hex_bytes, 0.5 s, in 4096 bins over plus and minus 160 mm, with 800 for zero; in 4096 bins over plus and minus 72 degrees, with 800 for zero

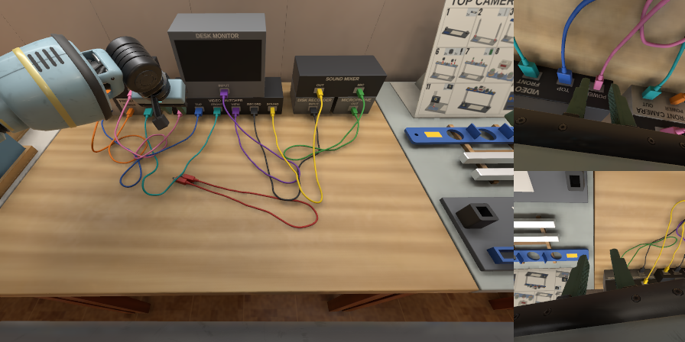R 388 199 252, -7 97 25, -97 0 -26, 32. L -224 383 502, -1 86 51, -100 -1 0, 29. Base. Head 0 53. Camera 432, 0 80 60, 100 0 0

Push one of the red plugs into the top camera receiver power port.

800800800800800800B619C863C3AE8E684298AC40800800800800800
